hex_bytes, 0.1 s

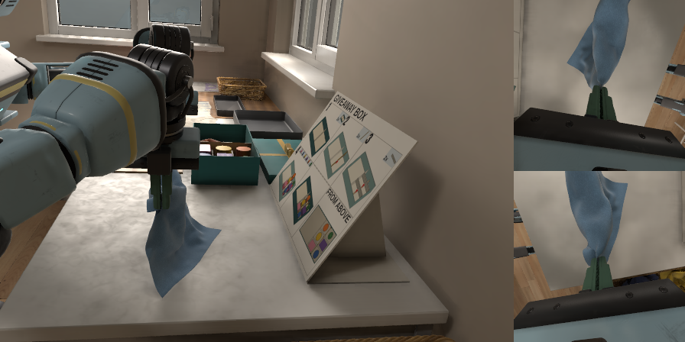R -130 296 627, -4 97 22, 99 1 14, 2. L -155 281 825, 4 98 -21, -99 0 -14, 2. Base. Camera 444, 3 35 94, 100 -7 0

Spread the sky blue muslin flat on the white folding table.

8717A27B2800800800F8D79C85C77B805814800F94800800800
